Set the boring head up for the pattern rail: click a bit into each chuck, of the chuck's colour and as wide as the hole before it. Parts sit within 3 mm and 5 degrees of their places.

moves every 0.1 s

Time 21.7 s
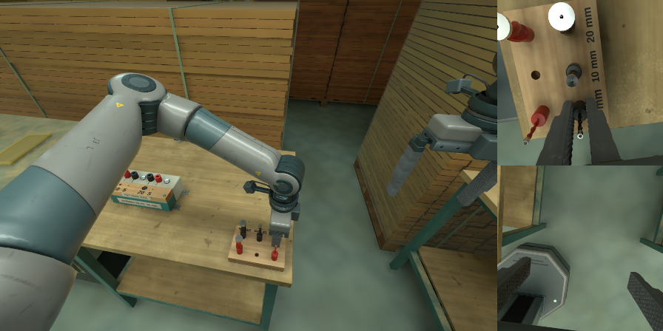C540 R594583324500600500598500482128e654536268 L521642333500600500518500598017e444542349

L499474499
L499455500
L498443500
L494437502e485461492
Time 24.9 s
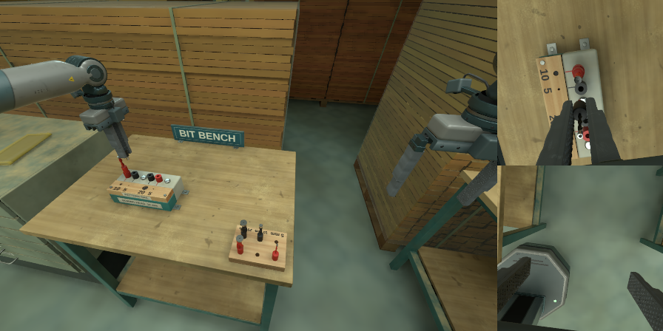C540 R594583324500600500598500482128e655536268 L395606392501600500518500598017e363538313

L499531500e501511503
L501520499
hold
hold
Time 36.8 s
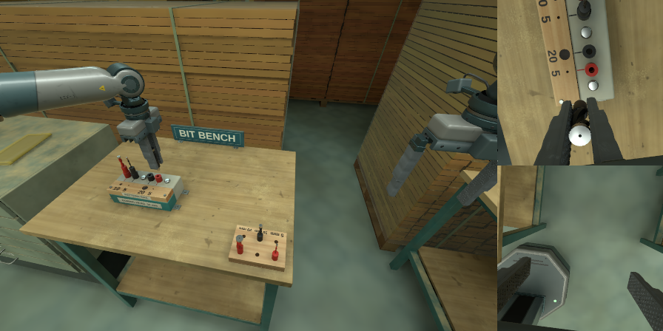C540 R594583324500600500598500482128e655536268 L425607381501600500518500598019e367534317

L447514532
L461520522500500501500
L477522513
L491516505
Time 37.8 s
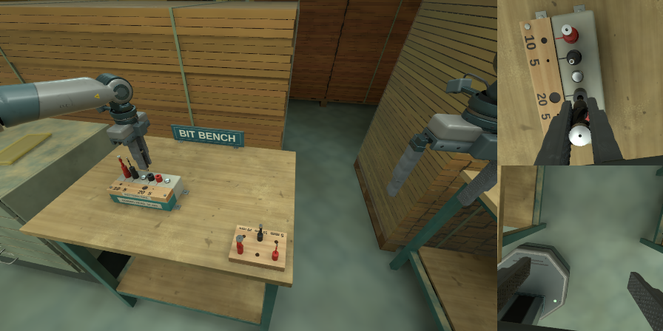C540 R594582324500600500598500482128e655536268 L410616390500600500518500598019e366539317

L502498499
hold
hold
hold
hold
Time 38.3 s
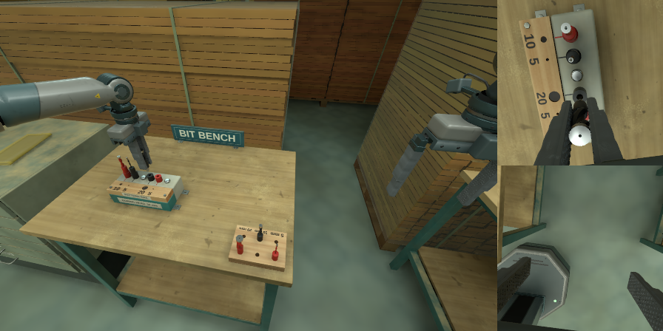C540 R594583324500600500598500482128e655536268 L410616390500600500518500598019e366539317

L500504498
L500509498
L500513498
L500513499
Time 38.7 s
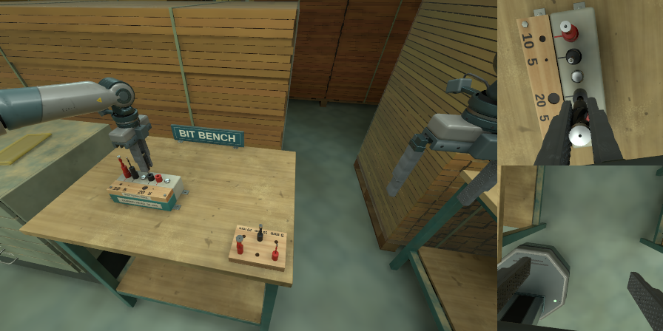C540 R594582324500600500598500482128e655536268 L410619390500600500518500598019e366540317

L500512499
L501511499
L501510499
L501509499
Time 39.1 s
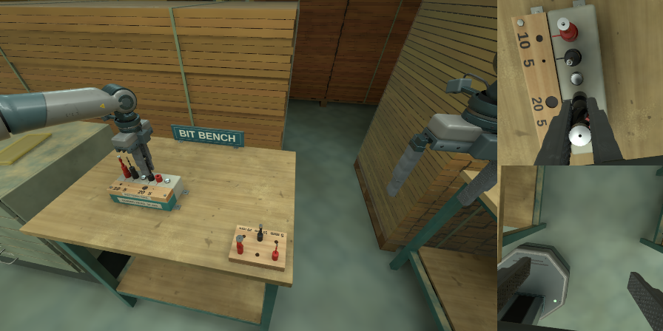C540 R594582324500600500598500482128e655536268 L410623390500600500518500598019e366542318

L501509499
L501510499
L501509499
L500510499e502502502
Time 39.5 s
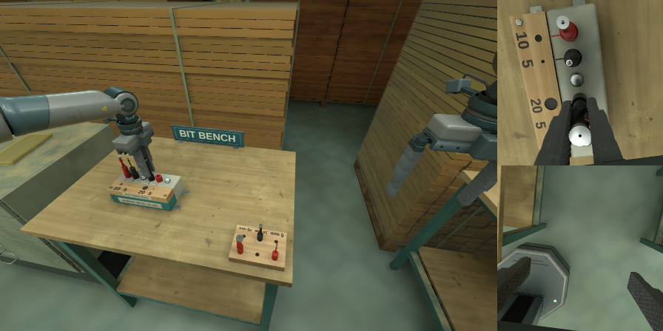C540 R594583324500600500598500482128e655536269 L410625391500600500518500598019e366543319

L500510499e502501502
L500508499500500499500
hold
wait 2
L501503499
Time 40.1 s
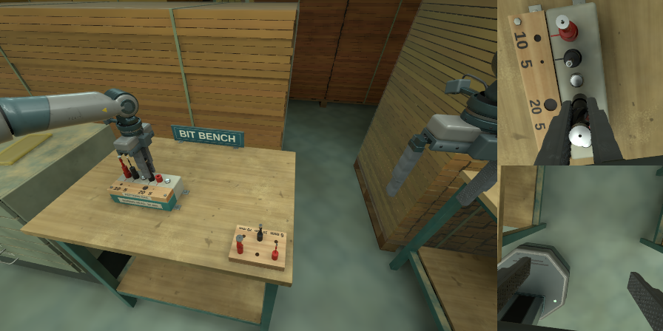C540 R594583325500600500598500482128e655536269 L410626391500600500518500598019e367543319

L501500499
L501498499
L501497499
L501496499
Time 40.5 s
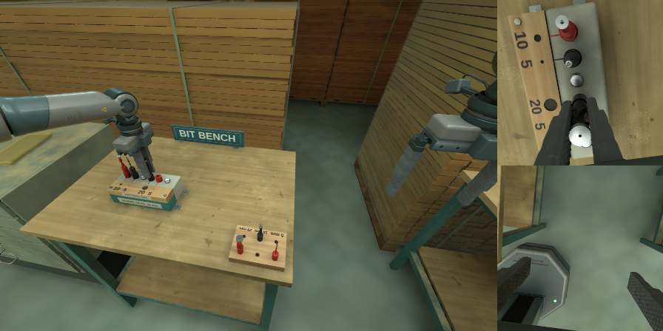C540 R594583324500600500598500482128e655536268 L410626390500600500518500598019e367543318

hold
hold
L501497499500500500513
hold
hold
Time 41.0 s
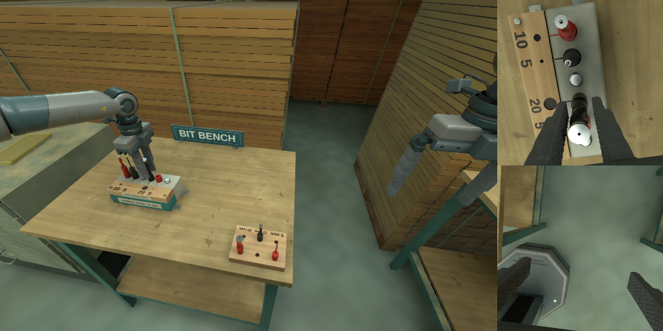C540 R594583324500600500598500482128e655536268 L410625390500600500518500598032e367542318

hold
L500497499
L500487499
L500474499
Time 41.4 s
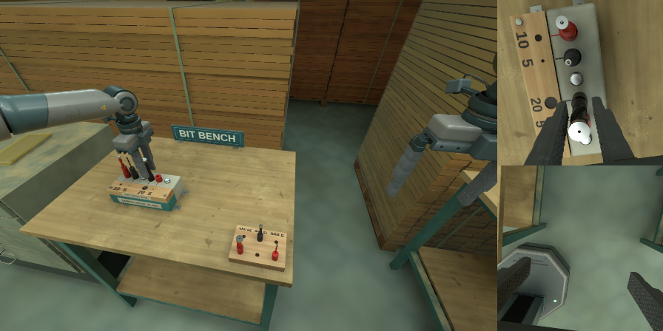C540 R594583324500600500598500482128e655536268 L410624390500600500518500598032e367542318

L500458499
L501448498
L505448495
L512456491e504481499
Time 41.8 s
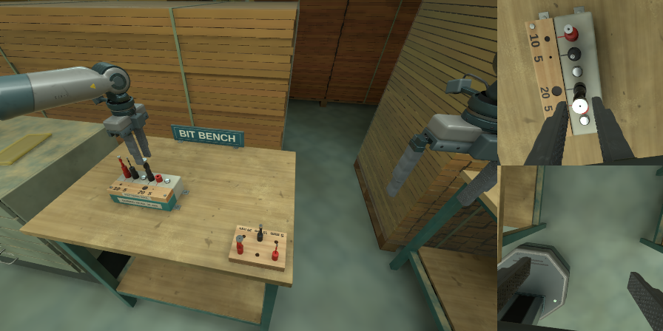C540 R594583324500600500598500482128e655536268 L411607389500600500518500598032e366537317

L526469482500500500500e505484501
L541480473e506486502
L552490466
L557496462
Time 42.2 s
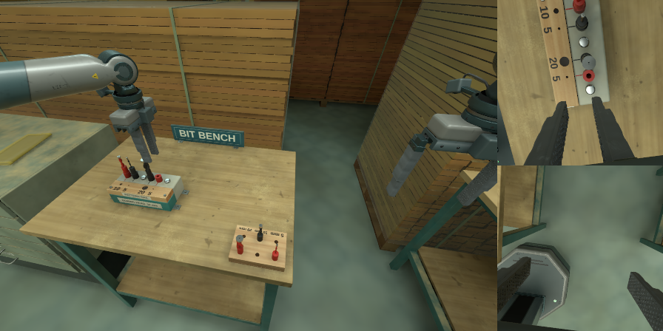C540 R594582324500600500598500482128e655536268 L424601381500600500518500598032e367532317

L558500461
L559502461e517492514
L559503461e522491517
L559503461e526490519
